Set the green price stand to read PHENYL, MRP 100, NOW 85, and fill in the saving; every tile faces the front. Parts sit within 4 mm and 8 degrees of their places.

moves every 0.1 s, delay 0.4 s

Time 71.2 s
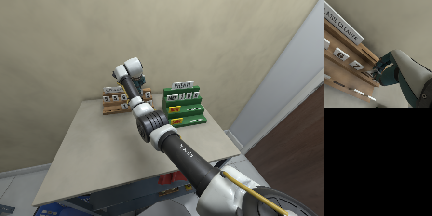C541 R468596408517598505476499597000t516538624i524553625m506552625r491540561l479540555e496576314 E472535

R527505488500499500500l500501498
R517509492
R508509495500500500500r500501499l500501499
hold
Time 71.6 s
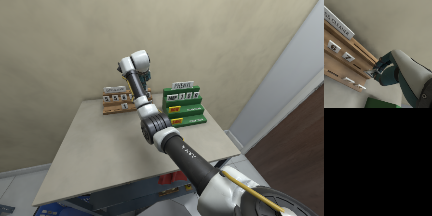C541 R480590403516599505475499597000t515538624i524553625m506552625r490540558l479540553e501585314 E472535

hold
Rr500502499
hold
B500500499
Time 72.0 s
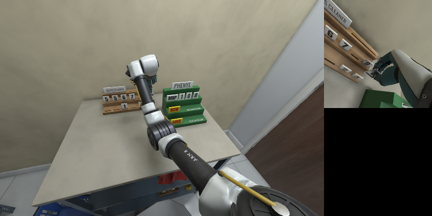C541 R487594401516599505475499597000t515538624i524553625m506552625r490541557l478542551e504591313 E472535

B500500494
B500500489
B500500489
hold
hold
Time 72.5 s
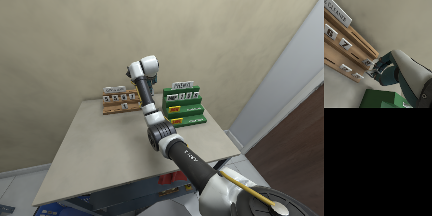C541 R487594401516599505475499597000t515538624i524553625m506552625r490543556l478542551e505591313 E472535

hold
R500490498
R502481498
R506469497501498502500
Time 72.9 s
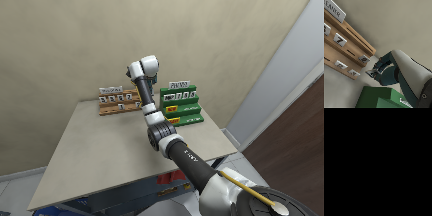C541 R487594401516599505475499597000t515538624i524553625m506552625r490543556l478542551e504591313 E472535

R511462494501497503500
R523455489501494506500
R536455485502490509500
R550464481503488512500
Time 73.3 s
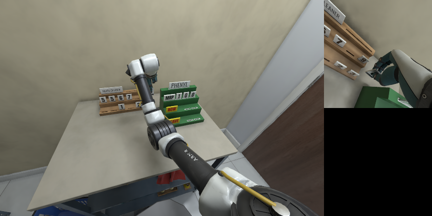C541 R487589401516599505474499597000t515538624i524553625m506552625r490543556l478542551e505588314 E472535

R557477477503489511500
R562491475502492508500
R561501474
R558513474499502497500
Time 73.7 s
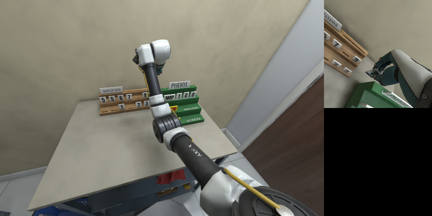C541 R498573397505599509465493593000t515538624i524553625m506552625r490543556l478542551e517586320 E472535

R554522475498507493500
R548532478498510490500t500514495i498494498
R541538482499510489500
R530540486499508491500
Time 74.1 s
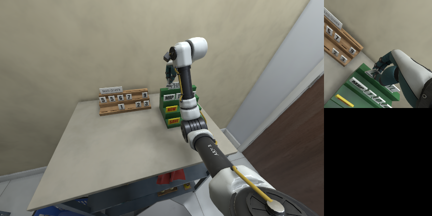C541 R521571388496599513458487590000t515538624i524553625m506552625r490543556l478542551e550594320 E472535

R520538491499506495500
R510530495499503497500
R504521497
R500510498
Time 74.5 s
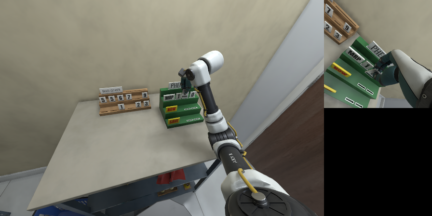C541 R540585380511599510468493595000t515538624i523553625m506552625r490543556l478542551e575599308 E472535

R499503499
hold
hold
R499499499500499500500
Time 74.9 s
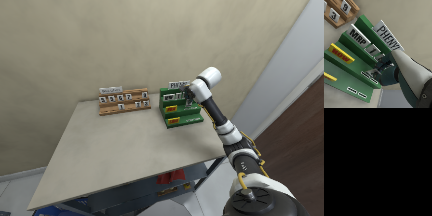C541 R545596378515598509472496596000t515538624i523553625m506552625r490543556l478542551e583601302 E472535

R499501500500497500500
R499503501500496500500
R499503501501495500500
R498504501501496500500
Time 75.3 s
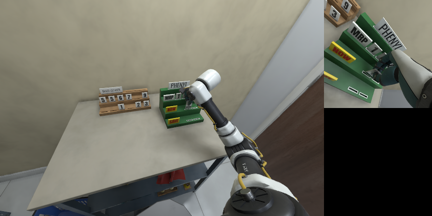C541 R545597378515599509471496596000t515538624i523553625m506552625r490543556l478542551e583601302 E472535

R499504500
R499505499
R499504499
R499503499
